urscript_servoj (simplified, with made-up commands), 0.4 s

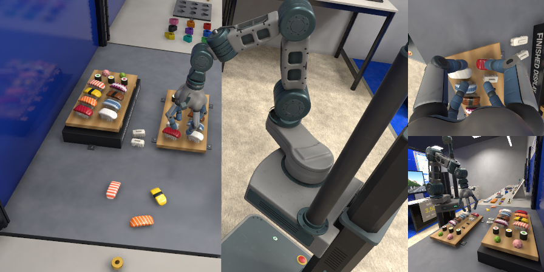R joints 23 -60 7 124 -5 43 59, 467 157 898, 5 12 -99, 95 -32 1, 57, tips 0 -38 157, 38 0 157, 0 38 158, -37 0 157. Torso joints 550. Base. Camera -125 830 1660, 44 -60 -67, -72 -68 13
servoj([0.4026, -1.0470, 0.1194, 2.1652, -0.0925, 0.7440, 1.0316])
rq_move(164)
set_thumb([0.000, -0.038, 0.157])
set_index([0.038, 0.000, 0.157])
set_middle([0.000, 0.038, 0.158])
set_ring([-0.037, 0.000, 0.157])
set_torso([0.550])
set_base([0.000, 0.000, 0.0000])

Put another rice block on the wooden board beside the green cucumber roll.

servoj([0.4089, -1.0426, 0.1234, 2.1619, -0.1053, 0.7292, 1.0177])
rq_move(174)
set_thumb([0.000, -0.033, 0.157])
set_index([0.034, 0.000, 0.157])
set_middle([0.000, 0.033, 0.158])
set_ring([-0.033, 0.000, 0.157])
set_base([0.000, 0.000, -0.0001])
